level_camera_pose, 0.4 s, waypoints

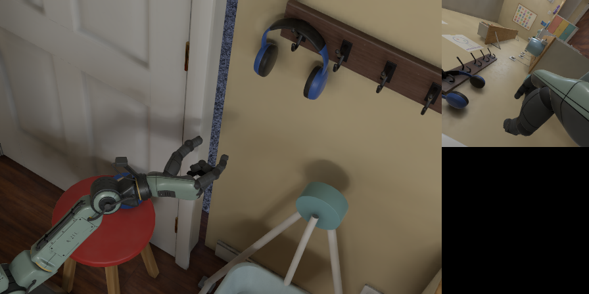R 84 1343 946, 61 -15 78, 79 1 -61, 37, tips 20 18 149, 20 95 150, 8 52 89, -13 49 80. Camera 2243, 7 81 58, 100 -8 0
R521836487561485578579501439037t500500500i500500500m500500500r500500500

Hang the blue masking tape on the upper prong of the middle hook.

R496867497555526579583496444033t500501500i500498500m500500501r500500499
